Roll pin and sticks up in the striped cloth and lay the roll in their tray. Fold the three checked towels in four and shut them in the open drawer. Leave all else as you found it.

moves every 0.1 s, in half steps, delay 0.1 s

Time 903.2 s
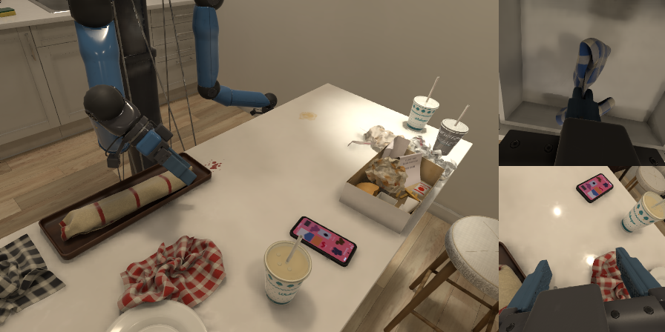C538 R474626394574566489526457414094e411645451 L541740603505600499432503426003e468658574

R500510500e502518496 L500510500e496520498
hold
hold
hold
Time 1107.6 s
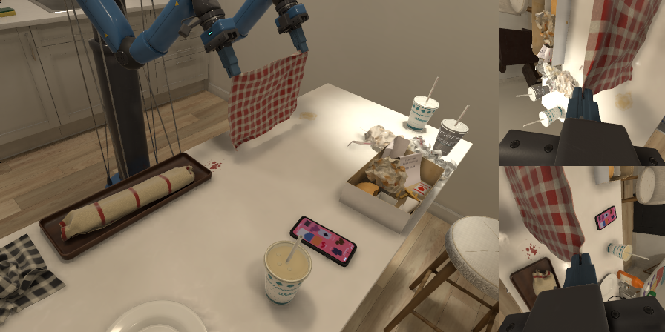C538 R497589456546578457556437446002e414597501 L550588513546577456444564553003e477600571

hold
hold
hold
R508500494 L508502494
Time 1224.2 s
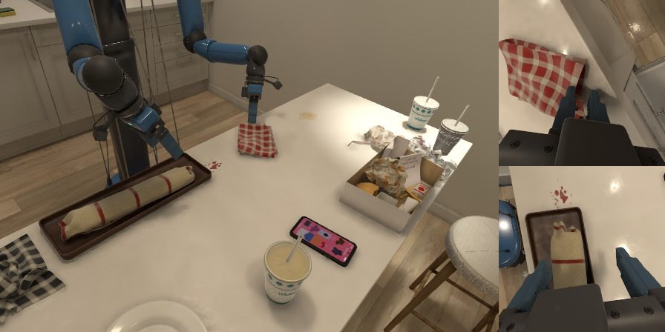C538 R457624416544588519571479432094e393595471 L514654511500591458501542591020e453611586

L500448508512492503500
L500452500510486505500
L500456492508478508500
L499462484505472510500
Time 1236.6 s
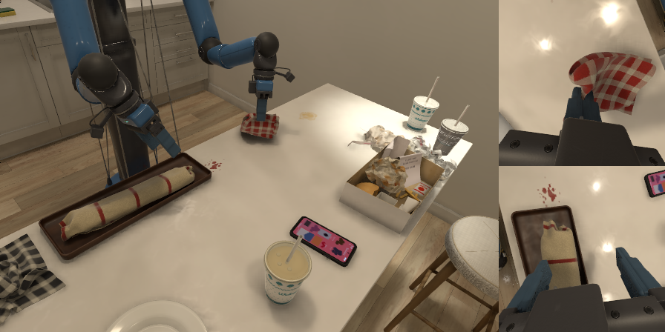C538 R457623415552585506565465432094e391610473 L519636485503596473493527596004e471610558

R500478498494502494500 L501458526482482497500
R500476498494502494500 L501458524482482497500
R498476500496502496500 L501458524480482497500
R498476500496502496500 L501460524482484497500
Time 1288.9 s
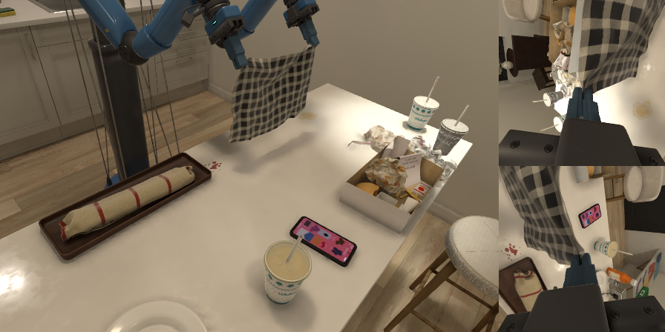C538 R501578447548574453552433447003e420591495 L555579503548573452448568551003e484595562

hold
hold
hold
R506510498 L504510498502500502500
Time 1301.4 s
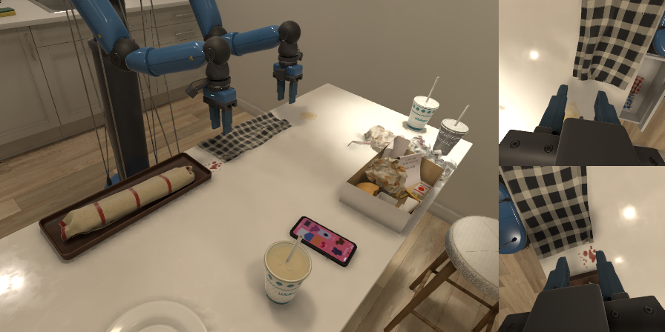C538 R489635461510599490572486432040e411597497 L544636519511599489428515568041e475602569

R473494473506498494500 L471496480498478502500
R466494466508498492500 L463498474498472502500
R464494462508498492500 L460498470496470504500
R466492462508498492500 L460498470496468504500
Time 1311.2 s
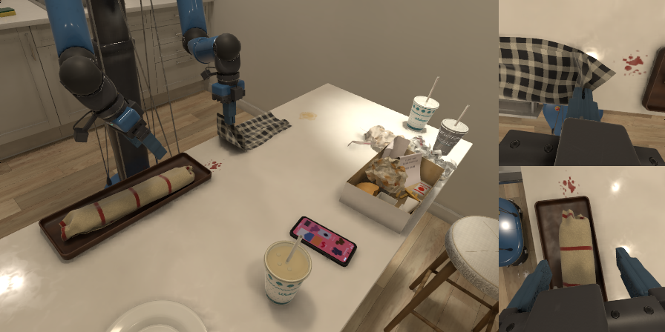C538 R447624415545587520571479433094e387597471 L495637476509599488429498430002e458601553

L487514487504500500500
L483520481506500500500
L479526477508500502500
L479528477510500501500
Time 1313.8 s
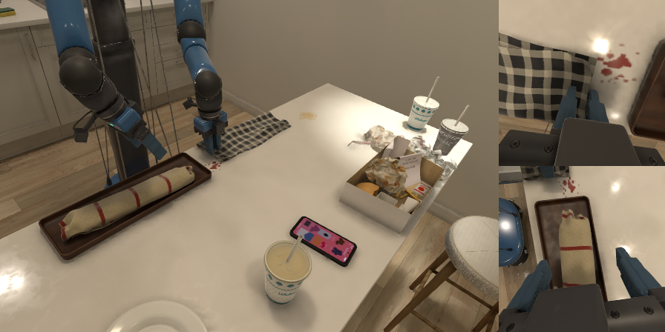C538 R447624415545587520571479433094e387597471 L483656463508600505429509430032e456591536

hold
hold
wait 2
L500488502498500502500
L500468502
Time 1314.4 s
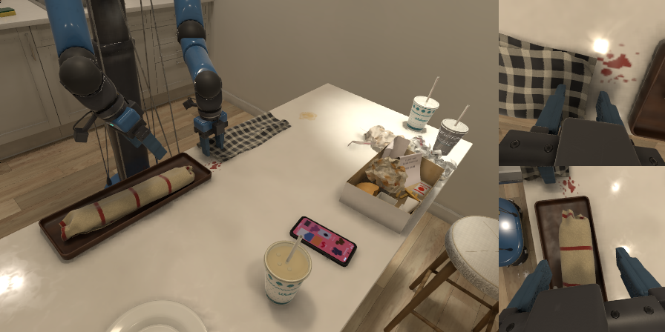C538 R447624415545587520571479433094e387597471 L483656463507600505429509430046e456591537

L500466500498500502500
hold
L500498502
hold
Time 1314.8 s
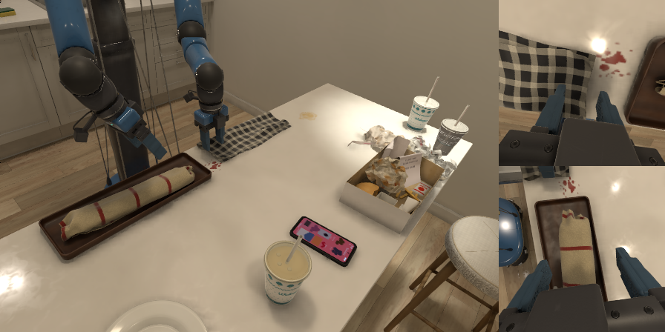C538 R447624415545587520571479433094e387597471 L483651463506600504429507430046e456591537

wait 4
L500500500
hold
hold
L500512500
L500526500502500500500
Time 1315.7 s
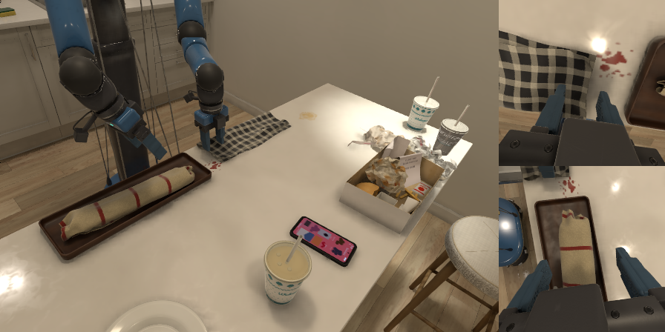C538 R447624415545587520571479433094e387597471 L483652463506600504429507430046e456591537

L500532500504500500500
L500530500
L500518500
L500506500500500500500
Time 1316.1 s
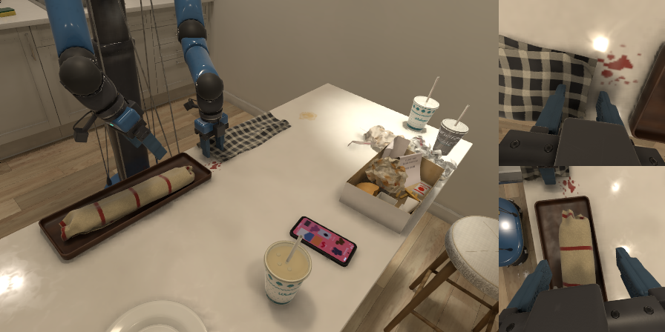C538 R447624415545587520571479433094e387597471 L483659463506600506429508430046e457590535

hold
hold
hold
L500502500
L500504500
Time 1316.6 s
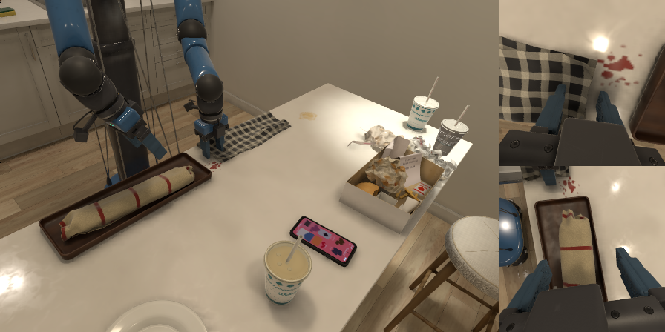C538 R447624415545587520571479433094e387597471 L483659463506600506429508430046e457589535

hold
L500502502
L500504502
L500506502500500500495
hold
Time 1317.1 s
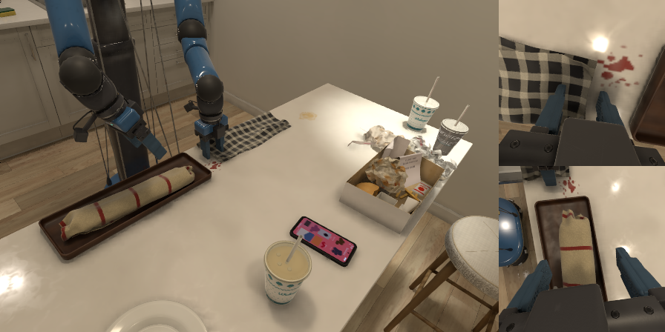C538 R447624415545587520571479433094e387597471 L483659463506600505429508430046e457589535

hold
L500506502502500500505
hold
hold
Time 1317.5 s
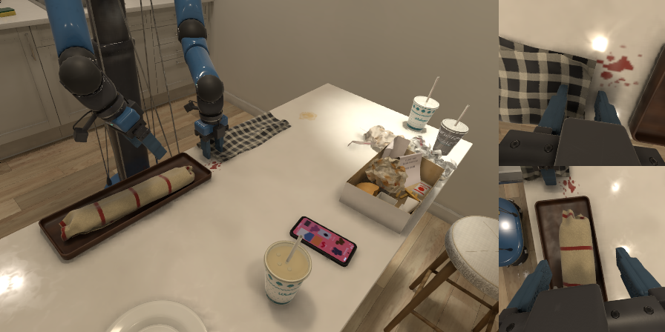C538 R447624415545587520571479433094e387597471 L483659462505600506429508430041e457589535

L500506504502500498495
L502506504
L504506506502500500494
L506506508
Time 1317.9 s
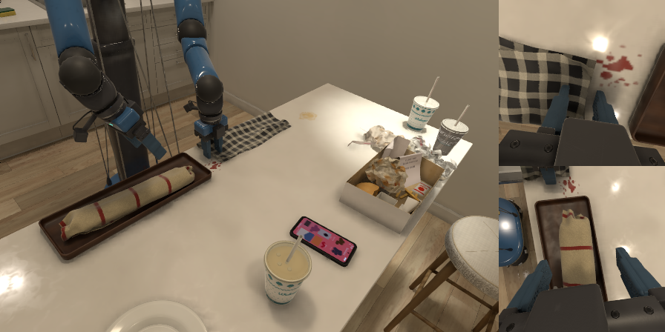C538 R447624415545587520571479433094e387597471 L483659462505600506429508430031e457589535

L507506510502500498495
L507506510
L507506510502500500494
L507506510
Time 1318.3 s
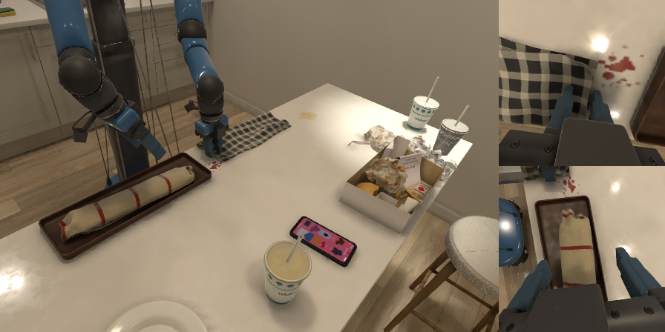C538 R447624415545587520571479433094e387597471 L483659463505600505429508430022e457590536

L507506510502500498492
L507506510
L504506508502500500495
L504506506
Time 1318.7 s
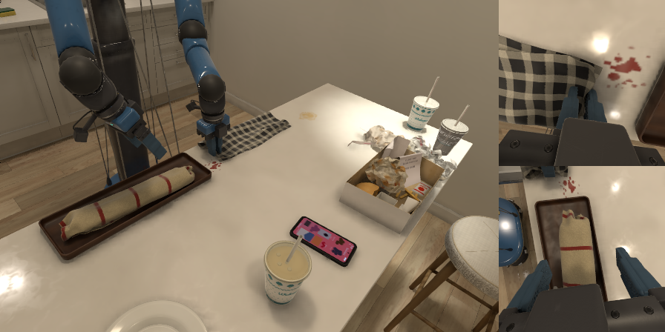C538 R447624415545587520571479433094e387597471 L484659465506600506429508430010e457590537

L504506506500500500497
L504506506
L504508506500500500497
L504506508
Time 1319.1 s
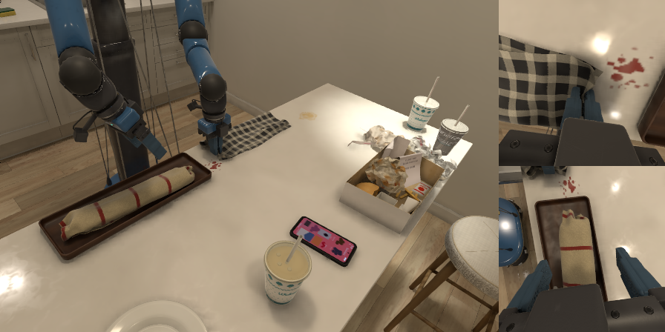C538 R447624415545587520571479433094e387597471 L485659465506600505429508430005e458591537

hold
L502508506502500500497
L504508506
L502506506
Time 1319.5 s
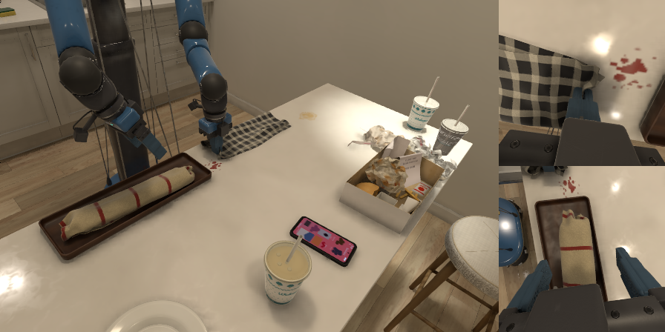C538 R447624415545587520571479433094e387597471 L486659466507600505429509430002e458591538

hold
hold
L502492504498500500500
L502482506496500500500
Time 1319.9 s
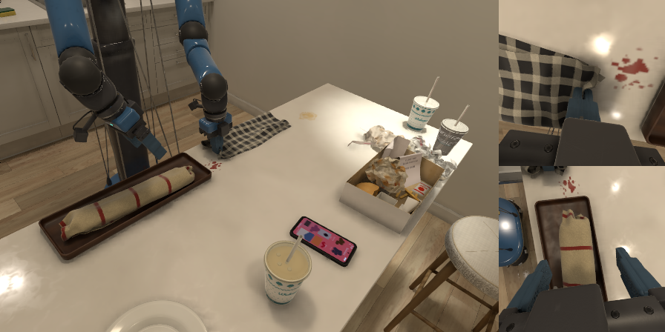C538 R447624415545587520571479433094e387597471 L486659466507600505429508430002e457592539

L506470508494500500500
L509458510492500498500
L509456512490500499500
L509458514490500499500
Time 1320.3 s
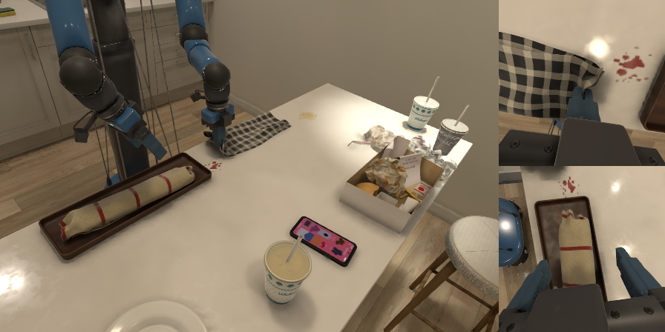C538 R447624415545587520571479433094e387597471 L488650468507600499429504430002e457596544

L513460517490500499500
L517460519492500498500
L521462521492500498500
L521466523492500498500
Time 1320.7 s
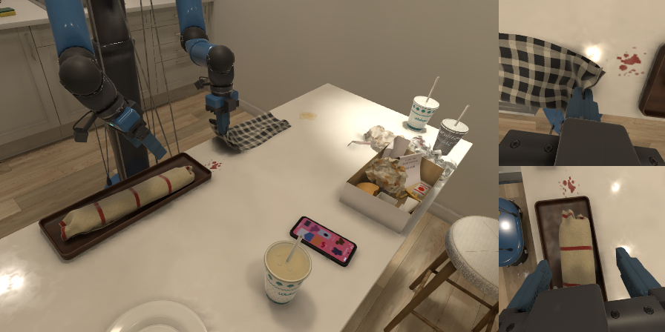C538 R447624415545587520571479433094e387597471 L491642472509599491429500430002e457600550

L519474521494502498500
L515482515496502498500
L509490510
hold
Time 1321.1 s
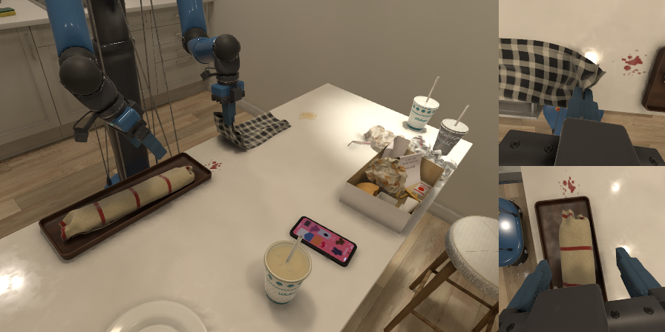C538 R447624415545587520571479433094e387597471 L495637476510599488428498431002e458601553

hold
hold
L500500500498500500500
hold
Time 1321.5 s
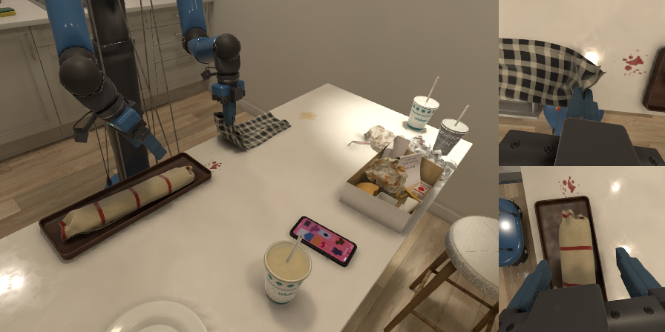C538 R447624415545587520571479433094e387597471 L495637476510599488428498430002e458601553

hold
L506492508498500500500
L513486515496500500500
L521480525492500502500
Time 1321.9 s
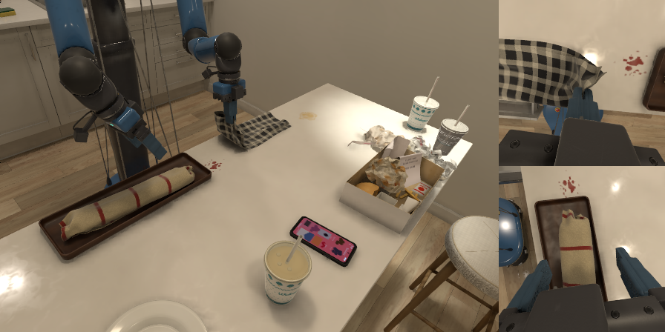C538 R447624415545587520571479433094e387597471 L496636477510599486428497430002e458602555

L530476532490500503500
L532476536488500501500
L532480536488502501500
L532484534490502501500
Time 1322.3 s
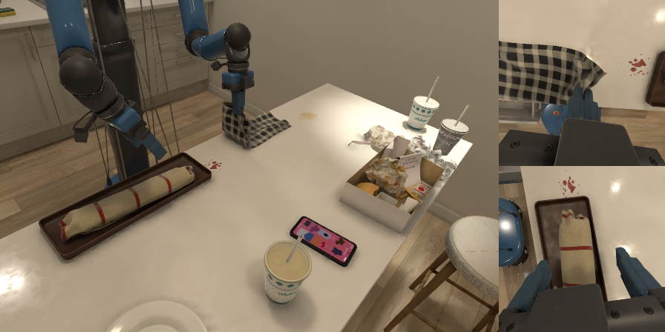C538 R447624415545587520571479433094e387597471 L503631485508597477428490432002e459605561

L532486534490500501500
L532492534490500503500
L534496534488502503500
L534498534488502507500
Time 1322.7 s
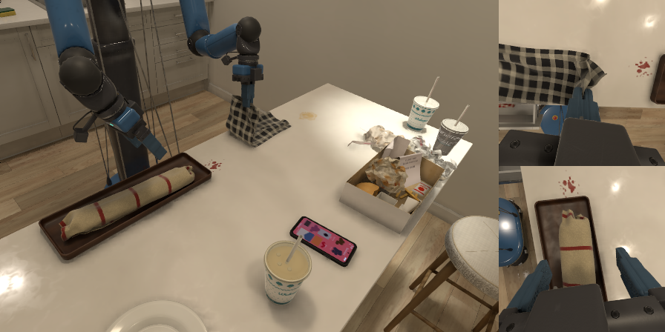C538 R447624415545587520571479433094e387597471 L510629492507595469427484433002e461606567

L532502534491502511500
L532508534493502512500
L534512534493502512500
L532514534491502513500
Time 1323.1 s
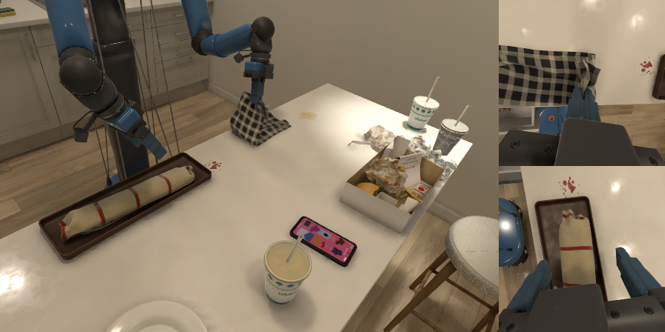C538 R447624415545587520571479433094e387597471 L516630499499593464428474435002e463607571

L532516534491502513500
L530518534491504515500
L530520532491504515500
L530522530493502514500
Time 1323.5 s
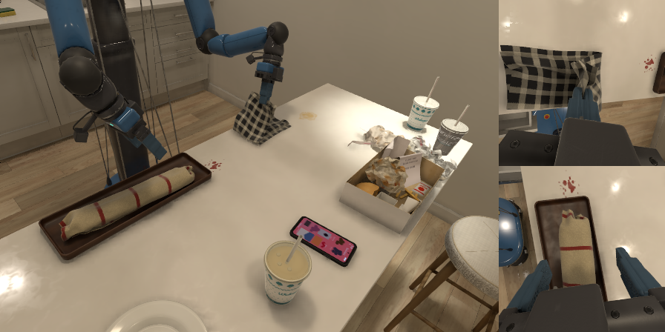C538 R447624415545587520571479433094e387597471 L524635507487589456430461440002e468606575

L528526531495502514500
L526530531495502514500
L526532529495502516500
L523534525495502516500
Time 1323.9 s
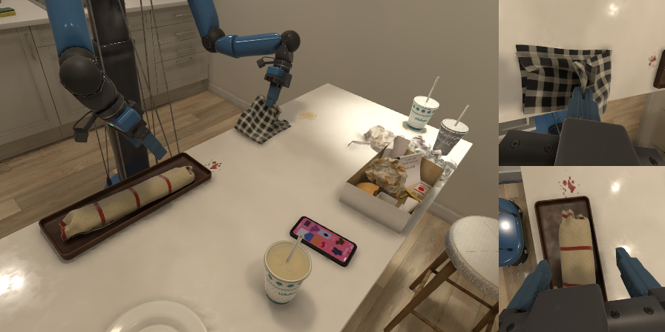C538 R447624415545587520571479433094e387597471 L530641514476585453435450443002e474605577

L521534523495502514500
L517532519497502512500
L515530517498502508500
L513530515498500508500
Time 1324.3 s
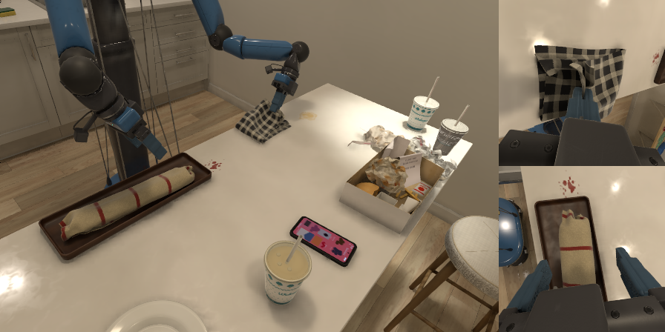C538 R447624415545587520571479433094e387597471 L534649518467581451439442446002e480602577

L511528513498500508500
L509522510500500506500
L506516506500500504500
L502508504
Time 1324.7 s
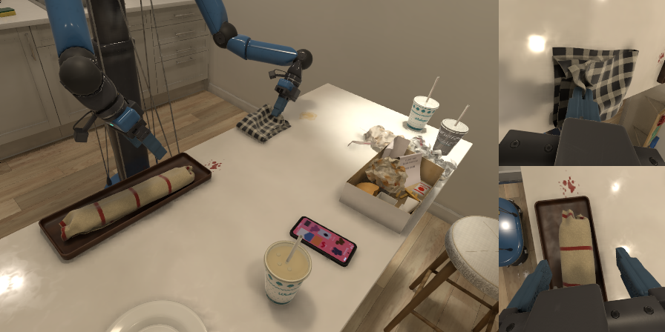C538 R447624415545587520571479433094e387597471 L536654520463579450442439446002e484600577

hold
hold
hold
hold
L502502502
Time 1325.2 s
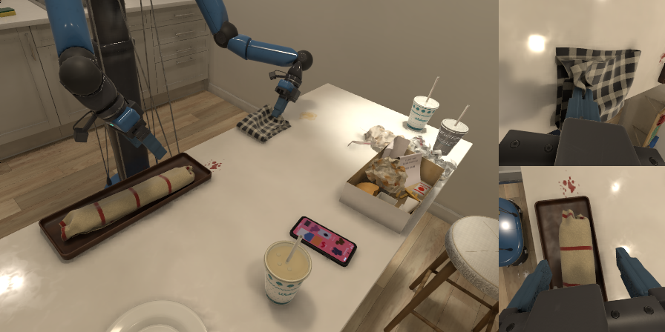C538 R447624415545587520571479433094e387597471 L536654521463579450442439446002e483600577

L504504504500500500517
L504502504
hold
L500500500
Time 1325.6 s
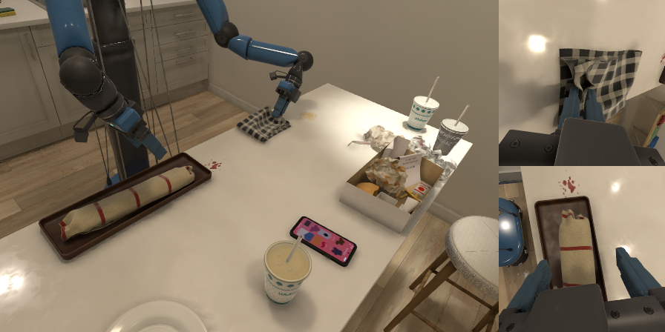C538 R447624415545587520571479433094e387597471 L537655521463579450442439446020e484600577

hold
hold
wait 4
L502500504504500498500
L507500510508500494500
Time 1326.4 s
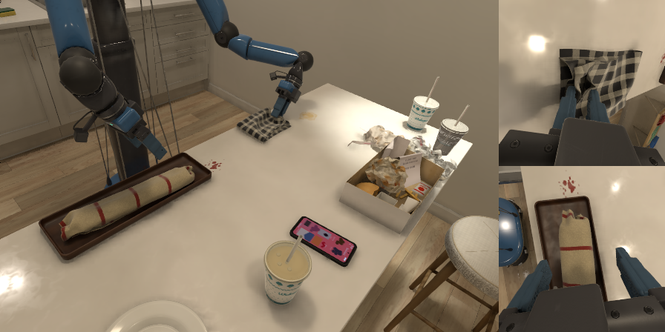C538 R447624415545587520571479433094e387597471 L537655521463579451442440446019e484600577

L513500515509500489500
L519500521513498487500
L526498529515498485500
L528492531515498483500
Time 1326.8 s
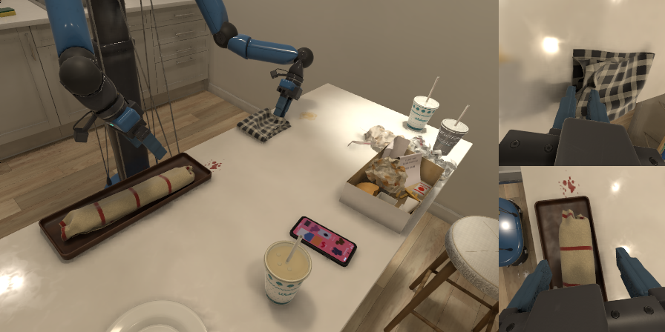C538 R447624415545587520571479433094e387597471 L541655526472587459437451440019e483600578

L521478525513498483500
L515462515513498483538
L506452508513498485500
L498448502513498487500
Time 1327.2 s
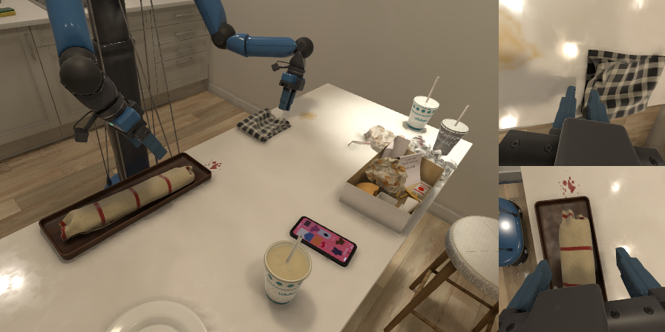C538 R447624415545587520571479433094e387597471 L545648530483593468433465435019e481602578

L483454491515498487500
L469462480515498487500
L454472470515498487500
L446478463515498487500
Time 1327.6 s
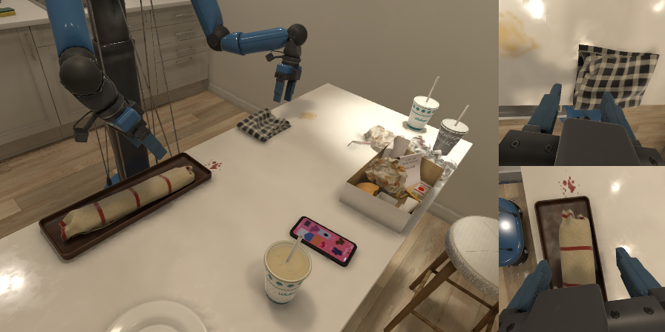C538 R447624415545587520571479433094e387597471 L539639526494597479431480430057e475604575

L446486461513498487500
L452494461509500489500
L456498460508500494500
L458500460508498494500
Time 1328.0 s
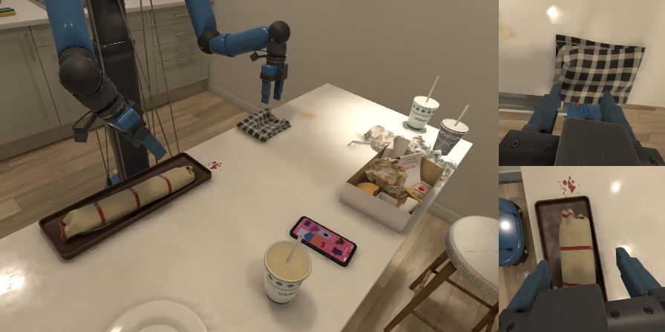C538 R447624415545587520571479433094e387597471 L528637517502599487431492428057e468606572

L456500460508498494500
L456500460506500494500
L456500458506500494500
L456500458506500496500
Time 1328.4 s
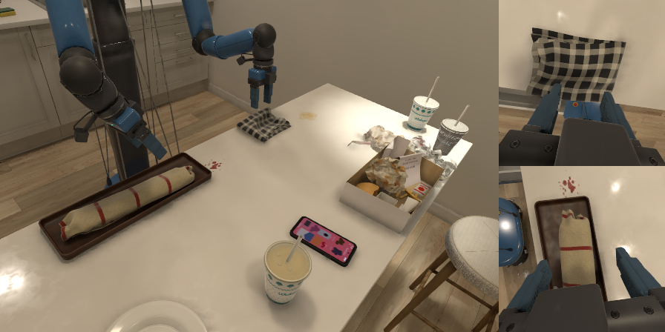C538 R447624415545587520571479433094e387597471 L518637508508599492431500427057e463606568

L464498466504500496500
L477498475504500496500
L487500487
hold
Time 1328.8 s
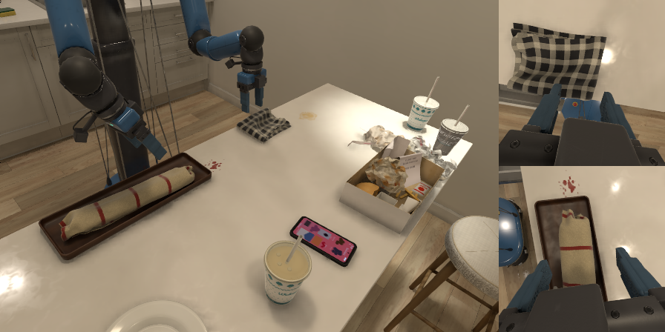C538 R447624415545587520571479433094e387597471 L512637502510599496431504427057e461606565

hold
hold
L502508494502500502500
L503520486504500502500
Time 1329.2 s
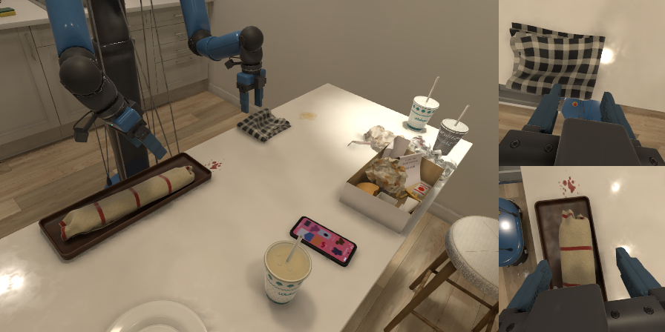C538 R447624415545587520571479433094e387597471 L512638502510599496431504427057e461605565

L505532480506500502500
L507540478508500502500
L507540482508500500500
L503538490508500502500
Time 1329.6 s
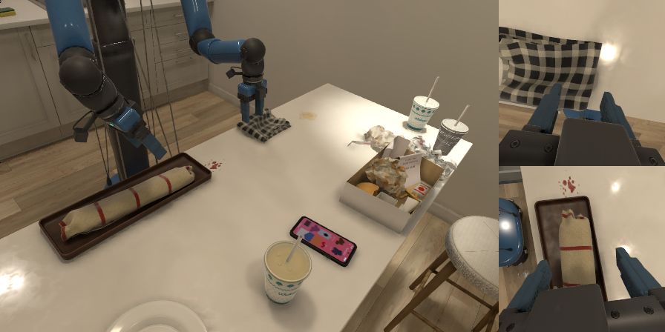C538 R447624415545587520571479433094e387597471 L514646497509600502431507428057e463603560

L500534496
L498532500502500502500
L498532502502500502500
L500528500502500502500
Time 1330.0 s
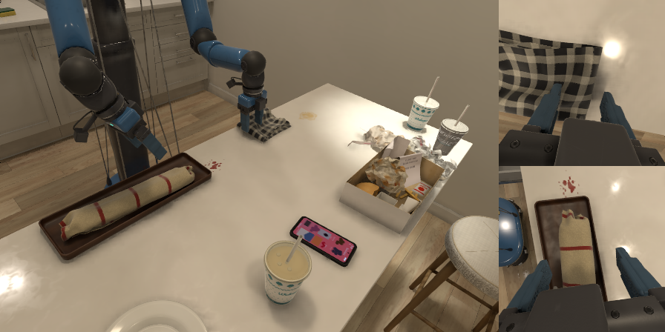C538 R447624415545587520571479433094e387597471 L514654497507600505431508428057e464602559

L500522500
L500514500
L498506500500500502500
hold
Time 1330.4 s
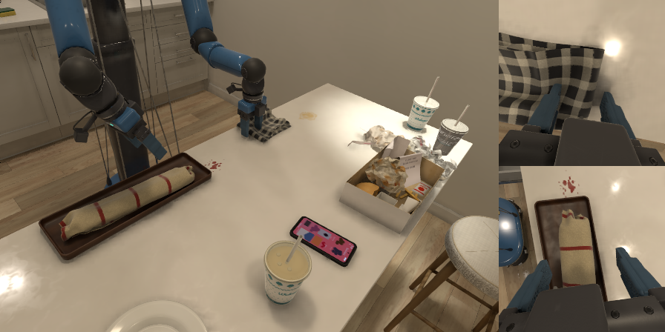C538 R447624415545587520571479433094e387597471 L514658497506600506431508428057e464602559

hold
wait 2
L500502502
L500504502
L500504500
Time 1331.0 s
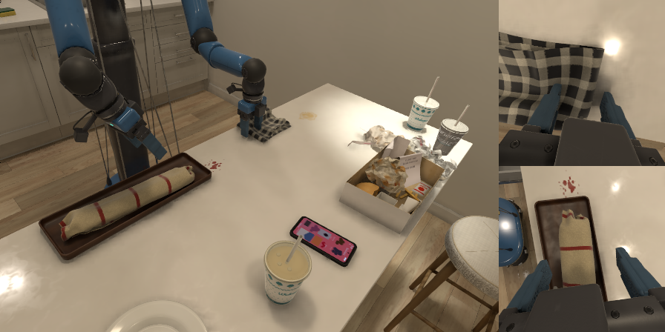C538 R447624415545587520571479433094e387597471 L514658497505600506431508428057e464602559

L500502500
L500502500
L500502500500500498494
L500502500
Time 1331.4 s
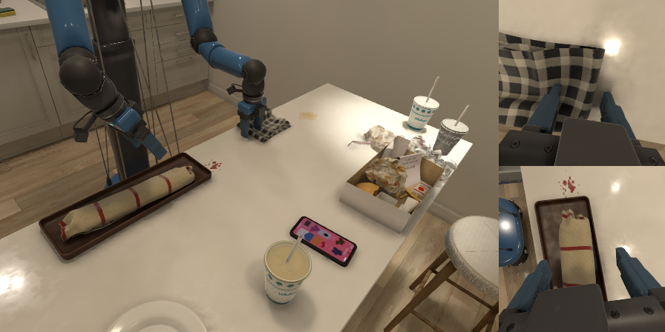C538 R447624415545587520571479433094e387597471 L514659497506600506431508428057e464602559

L500502500
L500504502500500502504
hold
L500504502
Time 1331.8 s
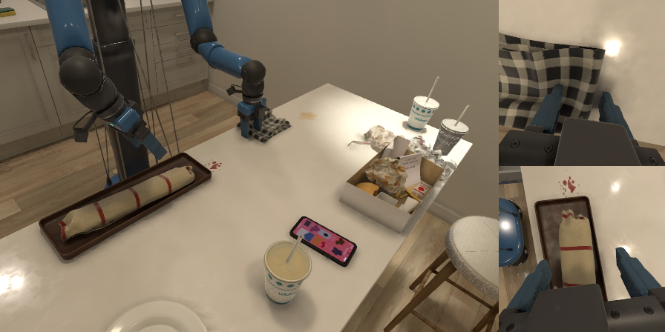C538 R447624415545587520571479433094e387597471 L514659497506600506431508428052e464602559

L500504502502500498493
L502504504
L504504506500500500487
L506504506
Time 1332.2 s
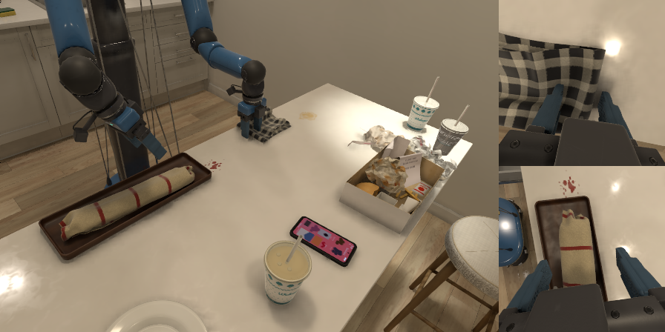C538 R447624415545587520571479433094e387597471 L514659497506600506431508428040e464602559

L506504508502500500490
L506504508502500498490
L506504506500500498495
L506504508
